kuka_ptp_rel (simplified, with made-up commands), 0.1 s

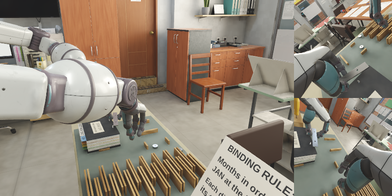R joints 89 20 -102 82 84 -34 3, 711 145 937, -3 6 -100, 48 87 4, 14, tips 21 41 153, 33 75 154, 9 75 154. L joints 60 71 -76 113 35 -54 66, 610 377 907, 0 0 -100, -99 -11 0, 17, tips 22 -37 153, 30 -75 154, 6 -75 155. Torso joints 559. Base. Camera 751 -590 1351, 2 94 -34, 100 -2 -2

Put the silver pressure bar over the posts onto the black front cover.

R: PTP_REL {A1 0.05, A2 0.01, A3 0.00, A4 0.05, A5 -0.05, A6 -0.01, A7 0.07}
L: PTP_REL {A1 -0.58, A2 0.31, A3 0.22, A4 0.68, A5 -1.02, A6 -1.12, A7 2.41}
L: GRIP(2.3)
